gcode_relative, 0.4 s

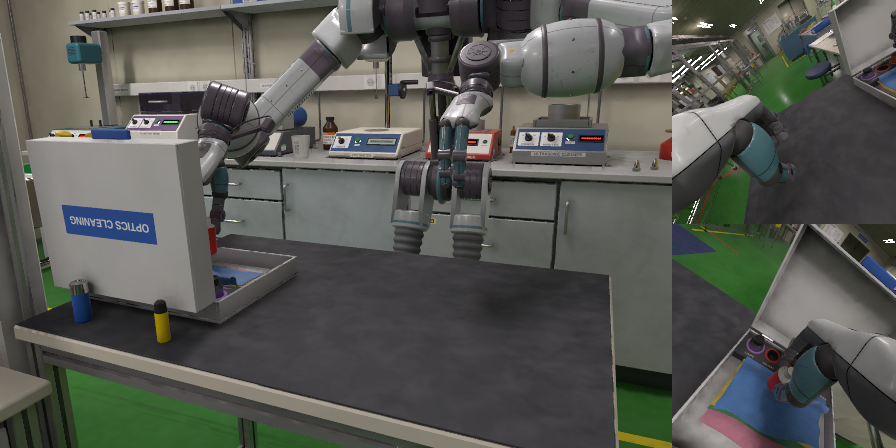R 718 -254 125, 1 0 -100, 100 0 1, 26, tips 21 33 153, 30 80 154, 6 79 154. L 511 165 206, 18 1 -98, -98 -8 -18, 45, tips 21 -26 153, 30 -91 155, 6 -91 155. Base. Camera 1510 387 377, -88 -41 -25, -42 91 -3

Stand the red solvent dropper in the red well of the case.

T1 G91 G1 X60.3 Y14.5 Z-4.9 A0.4 B-0.6 C0.1 S11.4
T2 G91 G1 X0.0 Y0.0 Z0.0 A0.0 B0.0 C0.0 S45.0
